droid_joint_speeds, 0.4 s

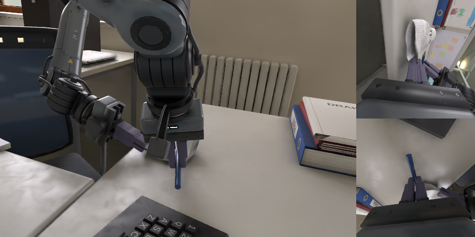R joints 43 20 -60 49 -56 -14 -6, 538 -124 42, 7 40 -92, -97 -17 -15, 9. L joints 28 -4 -122 43 58 -43 -19, 449 -59 28, 92 -18 -34, 33 -6 94, 2. Torso joints 530. Base. Camera 599 -557 291, -14 92 -36, 98 18 7

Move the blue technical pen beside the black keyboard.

[-0.09, 0.12, 0.15, 0.33, -0.09, -0.17, 0.42, 0.94, 0.00, 0.00, 0.00, 0.00, 0.00, 0.00, 0.00, 0.95, 0.000, 0.000, 0.000, 0.000]
